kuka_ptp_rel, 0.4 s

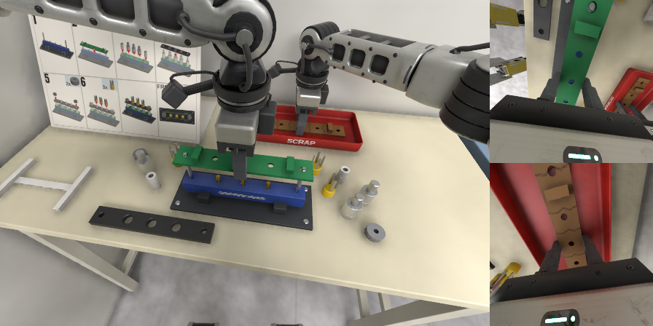R joints 85 16 -93 50 -90 84 -47, 588 -139 867, 0 0 -100, 99 -15 0, 41. L joints 112 16 -106 106 -71 76 -13, 367 8 967, 0 0 -100, 99 -14 0, 41. Torso joints 380. Base. Head 1 49. Camera 118 1 1250, 65 1 -76, 1 -100 0

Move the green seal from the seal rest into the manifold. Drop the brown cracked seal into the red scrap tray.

R: PTP_REL {A1 -0.10, A2 -0.10, A3 -0.03, A4 -0.18, A5 -0.03, A6 -0.09, A7 -0.08}
R: GRIP(1.3)
L: PTP_REL {A1 -3.38, A2 -1.20, A3 -4.17, A4 0.43, A5 -4.44, A6 -4.65, A7 1.40}
L: GRIP(31.3)
SET_torso({t1 0.9})
